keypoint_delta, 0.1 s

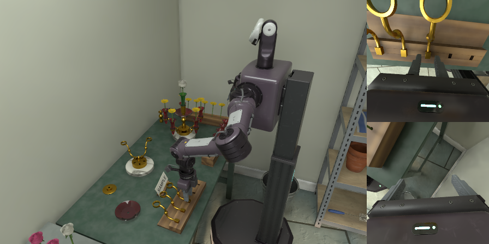R 342 894 1791, -36 93 -10, -26 0 97, 110. L -2 916 880, 3 100 -2, 41 0 91, 30. Base. Camera 984, -1 51 86, 100 3 0

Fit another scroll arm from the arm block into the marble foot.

R500500500 L501516500
